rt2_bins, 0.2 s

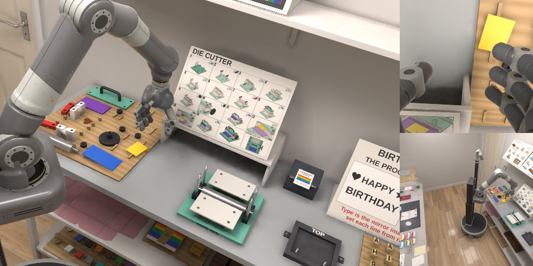R 540 181 147, -1 2 -100, -62 79 2, 70, tips 0 -54 176, 30 38 178, 0 39 178, -30 37 178. Camera 45 -854 1011, 45 66 -60, 88 -46 15

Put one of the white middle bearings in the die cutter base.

0 104 163 125 128 129 129 165 128 134 128 128 128 128 128 128 128 128 128 128
